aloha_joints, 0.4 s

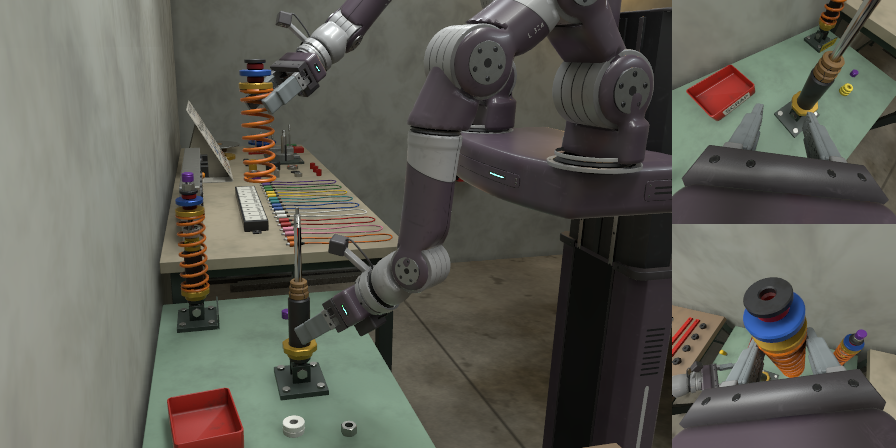R joints 8 -15 49 105 110 29 48, 509 -149 1179, 76 35 -55, 42 -91 0, 58. L joints 8 34 79 62 121 49 5, 455 99 852, 53 -58 -62, -74 -67 -1, 57. Torso joints 796. Base. Camera 616 970 1274, -21 -94 -28, -98 21 0
[0.144, 0.592, 1.378, 1.089, 2.110, 0.863, 0.080, 0.60, 0.135, -0.261, 0.852, 1.833, 1.923, 0.498, 0.834, 0.62, 0.796, 0.000, 0.000, 0.000]

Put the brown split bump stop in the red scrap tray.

[0.005, 0.363, 1.385, 1.259, 2.143, 0.840, 0.139, 0.60, 0.137, -0.266, 0.853, 1.835, 1.925, 0.502, 0.832, 0.51, 0.796, 0.000, 0.000, 0.000]
